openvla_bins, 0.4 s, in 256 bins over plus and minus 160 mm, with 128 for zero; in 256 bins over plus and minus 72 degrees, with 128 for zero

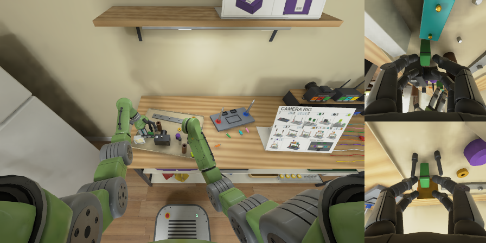R 75 60 867, 13 15 98, -97 -21 16, 28, tips 18 -22 147, 18 22 147, -18 22 147, -18 -22 147. L -203 76 861, 45 64 62, 27 -76 59, 28, tips 18 22 147, 18 -22 146, -18 -22 147, -18 22 147. Base. Head 0 52. Camera 1625, 0 -61 -79

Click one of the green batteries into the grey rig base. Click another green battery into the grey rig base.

128 128 129 128 128 128 51 128 130 128 128 126 128 128 125 128 128 130 128 128 128 128 128 128 128 51 128 126 128 128 130 128 128 131 128 128 125 128 128 128 128 128 128
